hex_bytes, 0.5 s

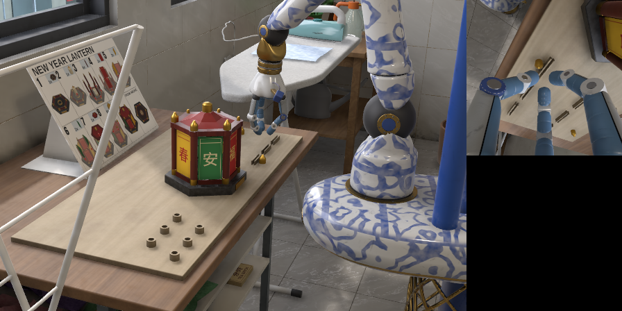R 92 557 1633, -5 100 4, -96 -6 27, 16, tips 0 -17 147, 13 8 146, -13 8 147. Base. Camera 671, 1 36 93, 100 -3 0

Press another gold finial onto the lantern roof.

73479AA408B683A8F0CB08007F280280780D8047F48087FD800800800
